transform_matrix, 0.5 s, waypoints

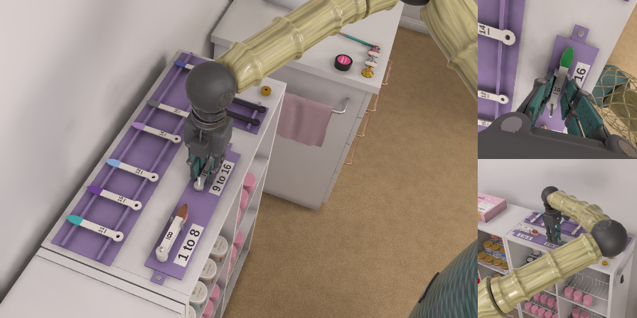R 670 45 31, 0 0 -100, -95 -32 0, 24. Camera 289 515 862, 33 -51 -79, -77 -63 9
matrix: 0.322 -0.947 -0.003 0.670 -0.947 -0.322 0.000 0.045 -0.001 0.003 -1.000 0.031; gripper: 0.024

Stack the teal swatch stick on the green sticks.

matrix: 0.371 -0.929 -0.001 0.673 -0.929 -0.371 0.001 0.053 -0.001 0.001 -1.000 0.074
